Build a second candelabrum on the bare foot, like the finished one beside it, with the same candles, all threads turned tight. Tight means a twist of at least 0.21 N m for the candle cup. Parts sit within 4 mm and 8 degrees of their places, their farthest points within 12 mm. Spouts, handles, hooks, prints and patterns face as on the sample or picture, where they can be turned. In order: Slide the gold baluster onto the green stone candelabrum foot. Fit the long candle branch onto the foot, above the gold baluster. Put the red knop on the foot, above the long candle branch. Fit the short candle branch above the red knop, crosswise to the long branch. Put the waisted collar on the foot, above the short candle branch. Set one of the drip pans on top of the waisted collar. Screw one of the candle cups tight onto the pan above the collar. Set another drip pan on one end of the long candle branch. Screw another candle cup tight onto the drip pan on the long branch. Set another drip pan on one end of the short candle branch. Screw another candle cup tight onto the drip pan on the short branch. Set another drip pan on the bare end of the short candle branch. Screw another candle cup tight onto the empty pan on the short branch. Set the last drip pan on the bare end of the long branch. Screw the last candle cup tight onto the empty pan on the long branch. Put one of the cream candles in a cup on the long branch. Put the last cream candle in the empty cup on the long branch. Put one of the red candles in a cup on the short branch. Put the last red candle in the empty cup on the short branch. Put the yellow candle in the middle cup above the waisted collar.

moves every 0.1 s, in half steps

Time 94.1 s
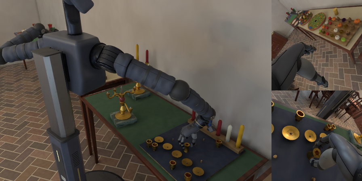C526 R567710491500600500400500493028t515523624i523566626m506567626r490541566l479539559e545609465 L340615641500600500519500402096t515512623i521394624m504394625r487393622l472396602e305592551

R500506500t500504500i500494500m500494500
R500502500t500504500i500494500m500494500
Rt500504500m500494500
Rt500504499i500497499m500498499
Rt501511497i499495497m499496497r500500498l500501498
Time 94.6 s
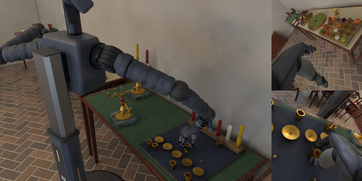C526 R567711491500600500400500493020t515526625i524561626m507561626r490541566l479539559e545610465 L340615641500600500519500402096t515512623i521394624m504394625r487393622l472396602e305592551

Rt501517495i498492497m499493496r500500497l501500497
Rt501517495
R500498500t501517495i499490497m500492497r500500497l501501497
R500490500r500500497l501500498e504488499
R498478501l500500498
